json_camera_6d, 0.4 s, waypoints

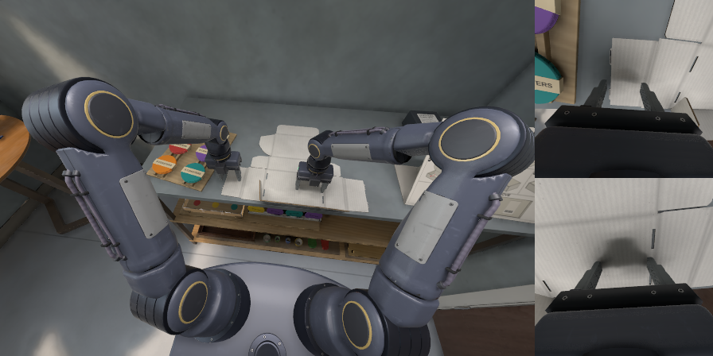R 159 37 737, 0 58 82, 99 11 -8, 82. L -141 -3 742, 7 59 81, 99 6 -13, 60. Base. Head 7 54. Camera 636, 0 -58 -81
{"right": {"position": [0.159, 0.037, 0.737], "rotation": [0.139, -0.808, 0.573, 0.990, 0.113, -0.081], "gripper": 0.082}, "left": {"position": [-0.141, -0.003, 0.742], "rotation": [0.122, -0.807, 0.577, 0.990, 0.057, -0.130], "gripper": 0.060}, "base": [0.000, 0.000, 0.000], "head": [0.121, 0.949]}

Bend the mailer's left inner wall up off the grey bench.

{"right": {"position": [0.159, 0.045, 0.747], "rotation": [0.126, -0.806, 0.579, 0.992, 0.105, -0.069], "gripper": 0.082}, "left": {"position": [-0.139, 0.000, 0.752], "rotation": [0.127, -0.807, 0.577, 0.989, 0.061, -0.133], "gripper": 0.060}, "base": [0.000, 0.000, 0.000], "head": [0.123, 0.949]}
